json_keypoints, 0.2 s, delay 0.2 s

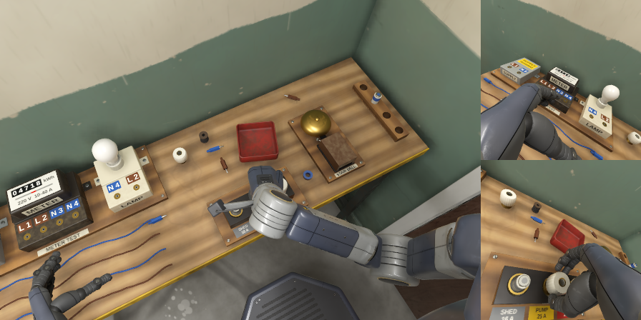R 403 -1 83, -2 1 -100, 91 -40 -2, 39, tips 14 20 124, 24 74 125, 6 74 125, -10 43 56, -22 41 51. L 401 402 170, 56 -60 -57, -73 -69 1, 96, tips 15 12 123, 21 -106 124, 4 -106 125, -13 -107 122, -28 -104 102. Base. Camera 169 142 854, 39 -17 -90, -45 -89 -2
{"right": {"points": [404.9, -1.6, 203.1, 375.5, 11.3, 83.7, 429.6, -12.6, 82.4], "thumb": [14.2, 20.0, 123.9], "index": [24.3, 74.1, 125.0], "middle": [6.2, 74.4, 124.7], "ring": [-9.8, 42.7, 56.2], "little": [-21.7, 41.5, 50.7]}, "left": {"points": [333.9, 473.9, 239.3, 359.0, 362.3, 170.7, 443.2, 442.0, 170.0], "thumb": [15.0, 12.0, 123.1], "index": [21.1, -105.7, 124.2], "middle": [4.0, -106.2, 125.3], "ring": [-12.6, -106.9, 121.5], "little": [-28.1, -104.4, 102.2]}, "base": [0.0, 0.0, 0.000]}

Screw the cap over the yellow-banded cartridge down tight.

{"right": {"points": [402.9, -1.7, 204.6, 373.8, -15.1, 85.1, 428.4, 10.9, 84.2], "thumb": [14.2, 19.4, 123.9], "index": [24.4, 73.9, 124.9], "middle": [6.2, 74.6, 124.7], "ring": [-9.7, 41.9, 61.6], "little": [-20.9, 39.6, 57.8]}, "left": {"points": [333.2, 472.9, 240.0, 358.3, 361.5, 171.3, 442.6, 441.2, 170.8]}, "base": [-0.1, -0.1, 0.000]}
